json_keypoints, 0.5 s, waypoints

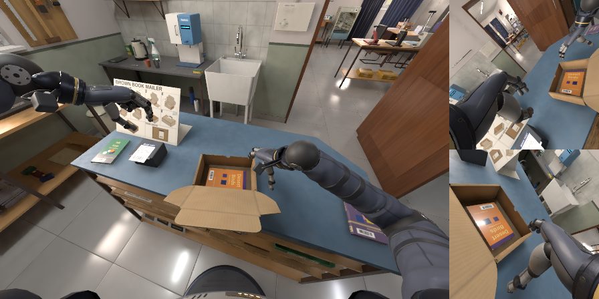R 462 -133 127, 0 -1 -100, 93 36 0, 96, tips 15 -26 115, 21 120 115, 4 120 116, -13 121 113, -27 114 95. L 503 251 325, 16 -21 -96, -62 74 -26, 36, tips 15 -21 124, 24 -72 126, 6 -72 125, -10 -40 66, -21 -39 60. Base. Head 0 46. Camera 131 0 589, 70 0 -72, 0 -100 0
{"right": {"points": [461.8, -132.4, 247.4, 407.8, -154.0, 127.5, 515.9, -112.0, 127.4], "thumb": [15.2, -26.3, 114.7], "index": [20.8, 119.7, 115.0], "middle": [4.3, 120.4, 116.4], "ring": [-12.7, 121.2, 112.5], "little": [-27.5, 114.4, 94.7]}, "left": {"points": [483.8, 275.9, 440.6, 486.2, 272.1, 317.5, 520.8, 230.4, 332.2], "thumb": [14.9, -20.9, 124.0], "index": [23.9, -72.0, 125.6], "middle": [6.4, -72.2, 125.1], "ring": [-10.3, -40.4, 66.3], "little": [-21.1, -39.0, 59.5]}, "base": [0.0, 0.0, 0.000], "head": [-0.001, 0.800]}

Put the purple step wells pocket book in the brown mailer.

{"right": {"points": [422.5, -262.8, 237.4, 377.8, -299.8, 117.7, 465.6, -226.1, 117.1], "thumb": [14.8, -26.1, 114.2], "index": [20.7, 119.7, 115.0], "middle": [4.5, 120.9, 116.3], "little": [-28.2, 117.2, 91.9]}, "left": {"points": [483.6, 277.0, 440.5, 485.4, 272.5, 317.3, 520.2, 230.7, 332.3], "thumb": [14.5, -20.1, 124.4], "middle": [6.6, -71.4, 125.4], "ring": [-10.4, -40.2, 66.6], "little": [-21.4, -39.5, 58.9]}, "base": [0.0, 0.0, 0.001]}
